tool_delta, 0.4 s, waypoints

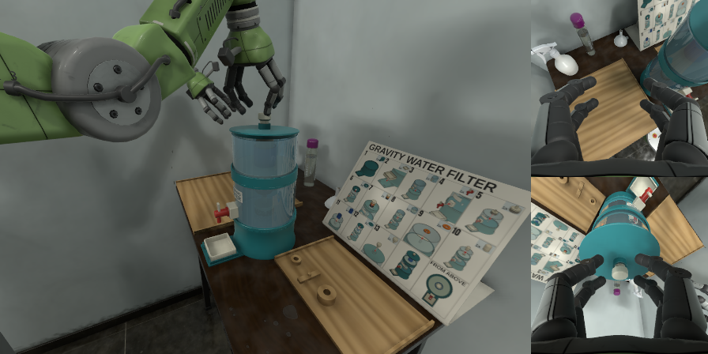R -17 76 545, 14 95 28, -91 2 40, 43, tips 18 -29 147, 18 30 146, -18 30 147, -18 -30 146. L -128 141 803, 67 74 -4, -6 0 -100, 66, tips 19 41 147, 18 -41 147, -18 -41 146, -18 41 147. Base. Camera 471, 0 42 91, 100 -1 0

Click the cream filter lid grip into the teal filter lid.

R479500517501514499501t500500500i500501501m500501500r500499500 L500500501500500500499t500500500i500500500m500500500r500500500 B500500500
